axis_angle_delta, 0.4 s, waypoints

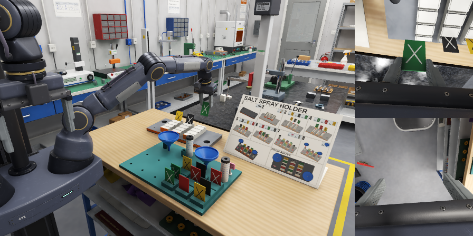R 376 -29 381, 0 0 -100, 0 100 0, 110. L 230 818 191, -1 21 -98, -100 -8 0, 44. Base. Camera 869 -176 601, -60 70 -39, 76 65 0

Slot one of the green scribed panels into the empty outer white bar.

right position: 0.0 0.0 0.0
left position: -3.2 2.4 -6.4; rotation: -0.94 -0.04 0.32 1.7; gripper: 3.4
base: 0.0 0.0 0.0
